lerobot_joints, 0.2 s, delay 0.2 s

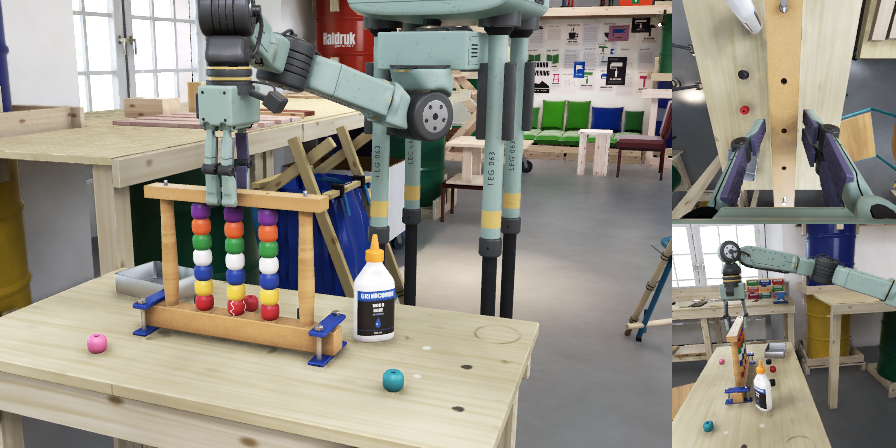R joints 34 108 -91 54 -75 100 -71, 871 -63 229, 0 -1 -100, 100 4 0, 47. Torso joints 611. Camera 1731 499 414, -88 -41 -23, -42 91 0
{"j1.pos": 33.6, "j2.pos": 108.2, "j3.pos": -90.8, "j4.pos": 54.1, "j5.pos": -75.1, "j6.pos": 100.2, "j7.pos": -70.7, "grip.pos": 39, "t1.pos": 611.2}

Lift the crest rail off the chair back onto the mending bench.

{"j1.pos": 33.7, "j2.pos": 108.1, "j3.pos": -90.6, "j4.pos": 54.1, "j5.pos": -74.8, "j6.pos": 100.2, "j7.pos": -70.7, "grip.pos": 5, "t1.pos": 611.2}
